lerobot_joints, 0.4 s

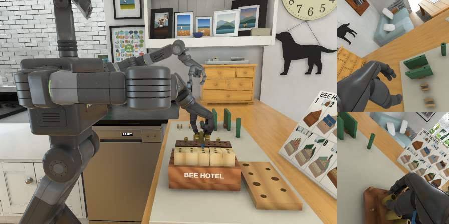R joints 92 20 -96 106 -127 72 -98, 466 39 119, 0 7 -100, 97 23 2, 11, tips 16 33 125, 21 59 127, 4 59 125, -10 40 66, -21 39 60. L joints 113 79 -94 96 74 -78 36, 470 498 265, 1 0 -100, -94 -34 0, 44, tips 15 -17 125, 24 -76 126, 6 -76 125, -10 -40 67, -21 -39 60. Torso joints 375. Base. Camera 408 -805 404, -8 97 -23, 100 7 -2
{"right_j1.pos": 91.9, "right_j2.pos": 19.5, "right_j3.pos": -96.2, "right_j4.pos": 105.8, "right_j5.pos": -127.1, "right_j6.pos": 71.9, "right_j7.pos": -97.7, "right_grip.pos": 12, "right_thumb_x.pos": 15.9, "right_thumb_y.pos": 32.7, "right_thumb_z.pos": 124.7, "right_index_x.pos": 20.8, "right_index_y.pos": 58.9, "right_index_z.pos": 126.5, "right_middle_x.pos": 3.7, "right_middle_y.pos": 59.0, "right_middle_z.pos": 124.8, "right_ring_x.pos": -9.8, "right_ring_y.pos": 40.3, "right_ring_z.pos": 66.3, "right_little_x.pos": -21.0, "right_little_y.pos": 38.8, "right_little_z.pos": 59.6, "left_j1.pos": 113.3, "left_j2.pos": 79.4, "left_j3.pos": -93.9, "left_j4.pos": 96.0, "left_j5.pos": 74.4, "left_j6.pos": -77.8, "left_j7.pos": 35.9, "left_grip.pos": 46, "left_thumb_x.pos": 15.5, "left_thumb_y.pos": -17.0, "left_thumb_z.pos": 124.8, "left_index_x.pos": 23.6, "left_index_y.pos": -75.8, "left_index_z.pos": 125.8, "left_middle_x.pos": 6.0, "left_middle_y.pos": -76.4, "left_middle_z.pos": 125.5, "left_ring_x.pos": -9.9, "left_ring_y.pos": -40.1, "left_ring_z.pos": 66.5, "left_little_x.pos": -21.0, "left_little_y.pos": -39.3, "left_little_z.pos": 59.8, "t1.pos": 374.8, "forward.pos": 0.0, "left.pos": 0.0, "turn_left.pos": 0.0}

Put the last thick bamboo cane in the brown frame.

{"right_j1.pos": 91.9, "right_j2.pos": 19.6, "right_j3.pos": -96.2, "right_j4.pos": 105.6, "right_j5.pos": -127.0, "right_j6.pos": 71.8, "right_j7.pos": -97.9, "right_grip.pos": 11, "right_thumb_x.pos": 16.7, "right_thumb_y.pos": 32.3, "right_thumb_z.pos": 124.7, "right_index_x.pos": 19.8, "right_index_y.pos": 59.2, "right_index_z.pos": 126.5, "right_middle_x.pos": 3.7, "right_middle_y.pos": 59.2, "right_middle_z.pos": 124.1, "right_ring_x.pos": -9.2, "right_ring_y.pos": 40.4, "right_ring_z.pos": 66.1, "right_little_x.pos": -21.5, "right_little_y.pos": 38.8, "right_little_z.pos": 59.6, "left_j1.pos": 113.3, "left_j2.pos": 79.4, "left_j3.pos": -93.9, "left_j4.pos": 95.9, "left_j5.pos": 74.4, "left_j6.pos": -77.8, "left_j7.pos": 35.9, "left_grip.pos": 46, "left_thumb_x.pos": 15.4, "left_thumb_y.pos": -17.1, "left_thumb_z.pos": 124.8, "left_index_x.pos": 23.0, "left_index_y.pos": -76.4, "left_index_z.pos": 126.0, "left_middle_x.pos": 6.2, "left_middle_y.pos": -76.5, "left_middle_z.pos": 125.5, "left_ring_x.pos": -9.9, "left_ring_y.pos": -40.1, "left_ring_z.pos": 66.7, "left_little_x.pos": -21.5, "left_little_y.pos": -39.4, "left_little_z.pos": 59.8, "t1.pos": 374.8, "forward.pos": 0.0, "left.pos": 0.0, "turn_left.pos": 0.0}
